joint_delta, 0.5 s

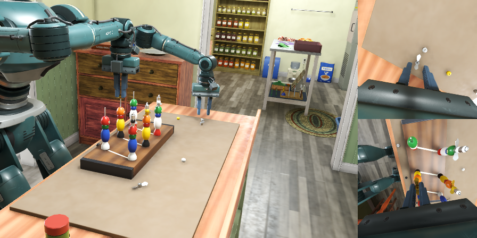R joints 95 16 -88 103 95 -92 -9, 387 5 200, 0 0 -100, 99 11 0, 10. L joints 85 40 -105 49 99 -74 -61, 589 387 55, 0 0 -100, -94 -35 0, 29. Torso joints 403. Base. Camera 877 -997 508, -26 91 -33, 95 29 6

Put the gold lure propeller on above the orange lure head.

R492501494502490507501490 B500500500
